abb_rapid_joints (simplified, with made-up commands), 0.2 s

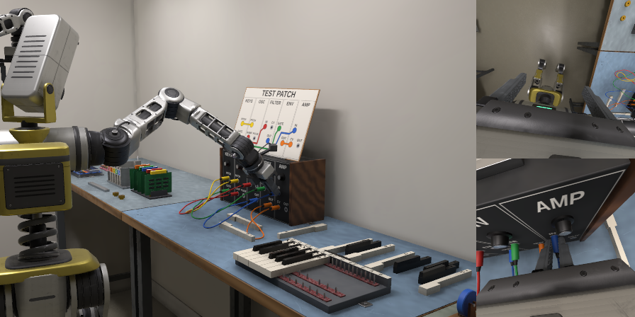R joints 124 43 94 101 -65 -48 -87, 77 -756 108, 13 -62 -77, -98 -20 -1, 13. L joints 154 2 -111 59 153 -110 57, 341 -4 464, 0 0 -100, 0 -100 0, 110. Torso joints 389. Base. Camera -1471 34 495, 91 -39 -16, -39 -92 0
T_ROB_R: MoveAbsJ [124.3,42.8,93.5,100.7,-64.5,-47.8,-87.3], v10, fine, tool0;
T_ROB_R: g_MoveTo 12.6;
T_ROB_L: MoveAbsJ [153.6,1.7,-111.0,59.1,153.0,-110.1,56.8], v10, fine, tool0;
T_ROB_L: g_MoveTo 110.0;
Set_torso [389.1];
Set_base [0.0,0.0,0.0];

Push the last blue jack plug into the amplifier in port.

T_ROB_R: g_MoveTo 27.6;
Set_base [0.0,0.1,0.0];
